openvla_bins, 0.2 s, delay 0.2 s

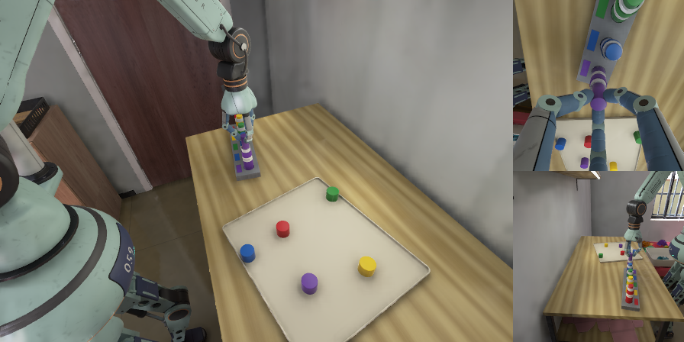R -36 -103 750, 10 75 66, 99 -5 -10, 16, tips 0 -16 146, 14 8 146, -14 8 146. Base. Camera 551, -11 -75 -66

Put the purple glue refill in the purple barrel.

129 132 132 128 128 128 3 128 121 131 137 132 134 119 133 134 128 128 128
